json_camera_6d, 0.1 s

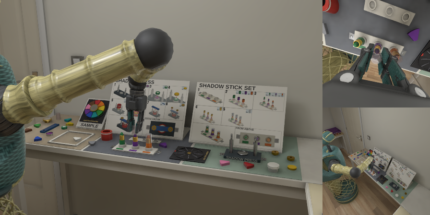R -117 89 1472, -7 97 25, 94 15 -30, 23. Base. Camera 584, -1 -96 -27
{"arm": {"position": [-0.117, 0.089, 1.472], "rotation": [0.324, -0.214, 0.921, 0.943, 0.147, -0.298], "gripper": 0.023}, "base": [0.000, 0.000, 0.000]}

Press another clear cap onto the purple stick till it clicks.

{"arm": {"position": [-0.117, 0.094, 1.473], "rotation": [0.325, -0.215, 0.921, 0.943, 0.146, -0.298], "gripper": 0.012}, "base": [0.000, 0.000, 0.000]}
